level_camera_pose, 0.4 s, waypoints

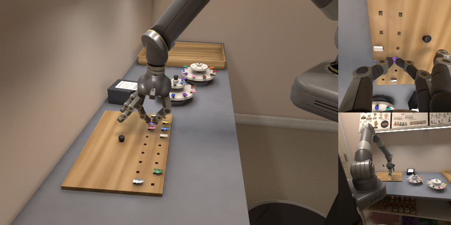R -53 494 815, -9 100 1, -99 -9 8, 5, tips 0 -16 176, 30 105 172, 0 12 179, -30 110 169. Base. Camera 580, 1 50 87, 100 -2 0
R487623454491600501401491508005t500500500i500500500m500500500r500500500 B500500500

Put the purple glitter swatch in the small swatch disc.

R498614478491600500401491507000t500506498i500505496m500491496r500501500
